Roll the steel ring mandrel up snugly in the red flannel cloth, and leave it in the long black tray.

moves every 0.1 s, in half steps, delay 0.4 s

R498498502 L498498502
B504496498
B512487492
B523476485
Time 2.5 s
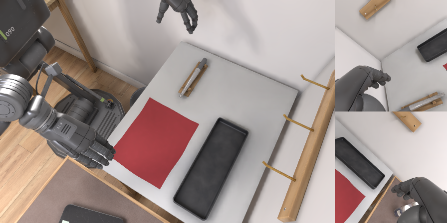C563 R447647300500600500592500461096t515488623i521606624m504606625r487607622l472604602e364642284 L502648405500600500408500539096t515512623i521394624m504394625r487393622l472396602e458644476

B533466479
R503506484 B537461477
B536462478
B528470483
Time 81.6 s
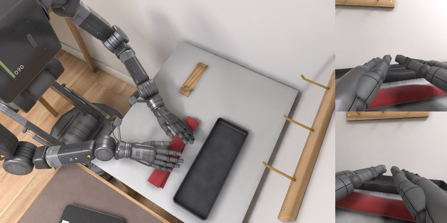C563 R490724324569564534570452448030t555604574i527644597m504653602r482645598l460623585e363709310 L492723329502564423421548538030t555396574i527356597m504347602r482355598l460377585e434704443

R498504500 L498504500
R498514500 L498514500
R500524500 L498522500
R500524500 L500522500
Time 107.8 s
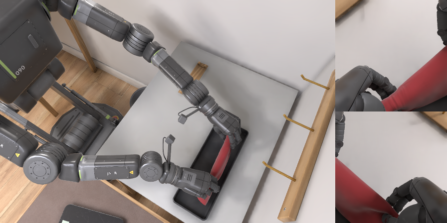C563 R530711284549586486582449476000t518542622i524558625m505555624r489543556l478542551e407672297 L551711322537586465437551558012t516471625i525441627m507447625r490459561l478460556e466673412

R478514512509500529500 L475512510522500521500r500500501e513474492
R478512512509500533500 L477510510524500524500e513466482
R482510511509500531500 L481506509522500523500
R483512509508500527500 L483502505517502519500l500500501
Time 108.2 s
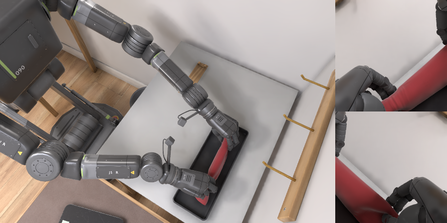C563 R528717286545588487585453475000t518542622i524558625m505555624r489543556l478542551e407673298 L549717324534589468435546561013t516471626i525441627m507447625r490459564l479460557e466674412

L488498504510502513500
R490510504503500508500t500520491i497487495m500490495 L492496501
R492510501501500504500t499515494i497490496m501493497r500500501
Rt499510497i498492498m501495499r500499501l501500501
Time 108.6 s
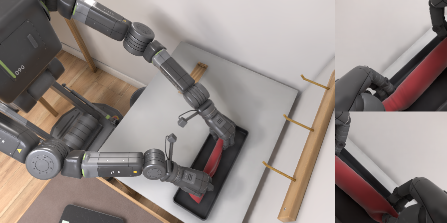C563 R523719288524597493593475472000t518542622i524558625m505555623r489543556l478542551e411666299 L545720326518597483429525566014t516473626i525440627m507446625r490459564l478460558e468668409

Rt498505498i499494498m501497499r500499502l501499502
Rt498502500i500496499m500499500r500499503l501499502
Rt498502500r500499503l500499503 Lr500500501
Rr500499503
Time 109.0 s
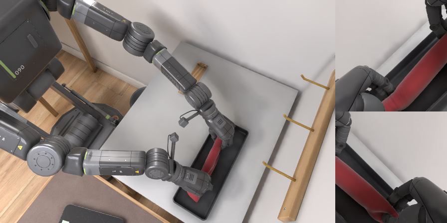C563 R523719289520598495594479472000t518542622i524558625m505555623r490543556l478542551e412666299 L544721327514598486428520567015t516473626i525440627m507446625r490459565l478460559e468667408

Rl500499502
Rt498502499i499497499m500499499r500500502 L498496498t499493498i499506498m500499500
R494506501t498494501i500504501m500506501r500500502l501500502 Lt499499499i499498499m500492501
R494502501t498482501i501512501m500517501r500500502 Lt499507499i499488499m500483501
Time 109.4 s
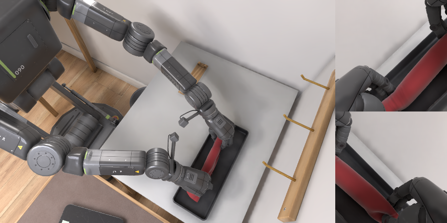C563 R523719289520598494594480472002t517540623i524558625m506556624r490542559l479541554e412665299 L544721327514598486428520567015t516473626i525440627m507446625r490459565l478460559e468667408

Rt499476501i500517500m500521501r500500502l500500502 L496496501t499511499i499486499m499482500l501501501
Ri500517499m500516500r500500502l500500502 Lt499511499i499485498m500483499
Ri499510500r500500502 Lt500507499i499490499
Li500495500m500495500
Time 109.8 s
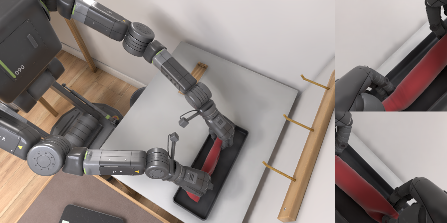C563 R522719289519598494594480472007t516537624i524560625m506559625r490541562l478540557e412665299 L544721326514598486428520567019t516474625i525438627m507442625r490459565l478460559e468667408

Rr500499501l501499501 Lt500501500
R496494499r500499501 L498494502i500501500
R496482501 L498484500
R496468501 L498468500t500499500
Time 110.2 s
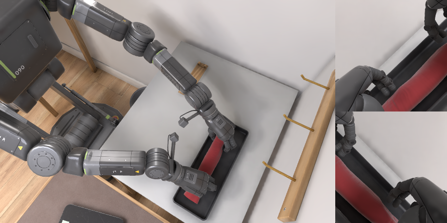C563 R522719289519598494594480472047t515516624i524579625m506578625r490541565l478540559e412666299 L544720326514598486429520567048t515485624i523421625m507422625r490459566l479461560e468667408

R498456500 L498454500t500499500
R492452501 L495448505
R475452506e479498461 L486448514
R455454507 L475450530
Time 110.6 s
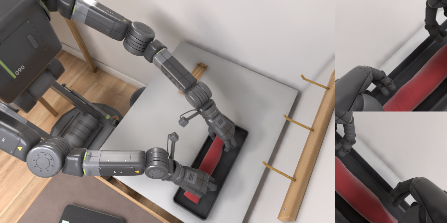C563 R522718289519598494594480472049t515515624i523579626m506578625r490540566l479539560e412666298 L544719326514598486429520567049t515486624i523422625m506422625r490459566l479461560e468667408

R435456513 L459452547
R422458517 L447456561e507506592
R414458518 L442456568e504502597
R418462517 L442460566
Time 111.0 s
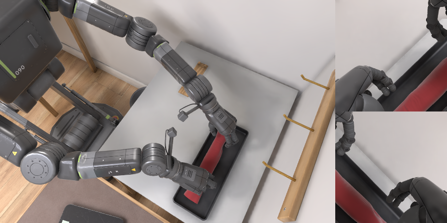C563 R518708290519598494594480472048t515515624i523579626m506578625r490540566l479539560e407665290 L542708329514598486429520567048t515485624i523422625m506422625r490459566l479461560e471665416

R432468515 L450466555
R449474510 L464474540
R470486505 L481486523
hold
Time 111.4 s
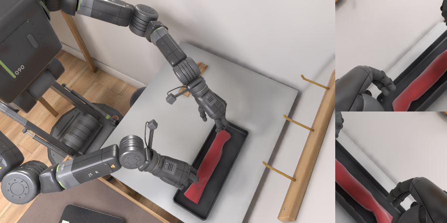C563 R505701292520598494594480472048t515515624i523579626m506578625r490540566l479539560e398669281 L533701340515598486429520567048t515485624i523422625m506422625r490459566l479461560e472666430

R498498500
L498498498
hold
hold
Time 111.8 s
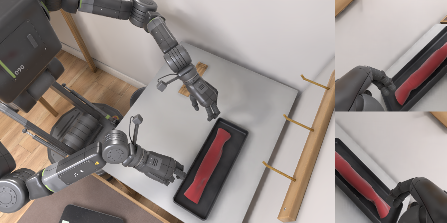C563 R496697294519598494594480472048t515515624i523579626m506578625r490540566l479539560e391670276 L527697347514598486429520567048t515485624i523422625m506422625r490459566l479461560e471666442

hold
hold
hold
hold
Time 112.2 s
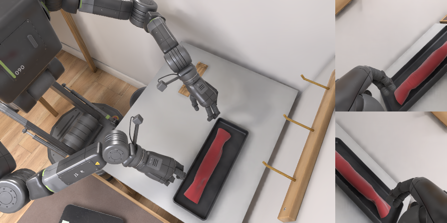C563 R496697294519598494594480472048t515515624i523579626m506578625r490540566l479539560e391670276 L527697347514598486429520567048t515485624i523422625m506422625r490459566l479461560e471666442

hold
hold
hold
hold
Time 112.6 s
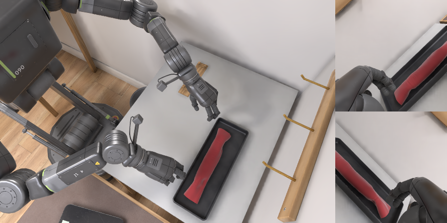C563 R496697294519598494594480472048t515515624i523579626m506578625r490540566l479539560e391670276 L527697347514598486429520567048t515485624i523422625m506422625r490459566l479461560e471666442

hold
hold
hold
hold
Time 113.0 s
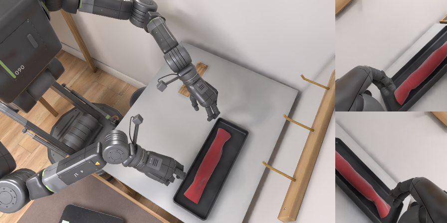C563 R496697294519598494594480472048t515515624i523579626m506578625r490540566l479539560e391670276 L527697347514598486429520567048t515485624i523422625m506422625r490459566l479461560e471666442

done
